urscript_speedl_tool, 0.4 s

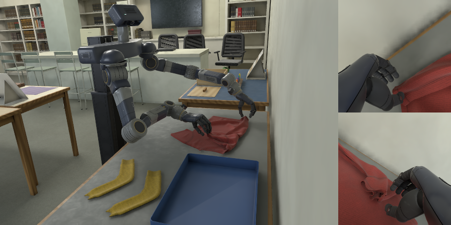R 163 551 1272, 48 83 -27, 72 -56 -41, 30, tips 15 25 124, 21 69 125, 4 70 125, -12 70 122, -28 72 109. L 434 551 1491, 0 100 0, -95 0 32, 31, tips 15 -24 124, 21 -70 125, 4 -69 125, -12 -69 122, -27 -72 109. Base. Camera 599, -2 32 95, 100 5 0

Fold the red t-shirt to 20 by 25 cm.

speedl(in_tool([0.001, -0.036, -0.083, 0.14, -0.06, 0.12]), a=5) # right
rq_move(175) # right
set_thumb([0.000, 0.000, 0.000]) # right
set_index([0.000, 0.000, 0.000]) # right
set_middle([0.000, 0.000, 0.000]) # right
set_ring([0.000, 0.000, 0.000]) # right
set_little([0.000, 0.000, 0.000]) # right
speedl(in_tool([-0.011, 0.020, -0.069, 0.00, 0.00, 0.05]), a=5) # left
rq_move(174) # left
set_thumb([0.000, 0.000, 0.000]) # left
set_index([0.000, 0.000, 0.000]) # left
set_middle([0.000, 0.000, 0.000]) # left
set_ring([0.000, 0.000, 0.000]) # left
set_little([0.000, 0.000, 0.000]) # left
set_base([0.000, 0.000, 0.000])
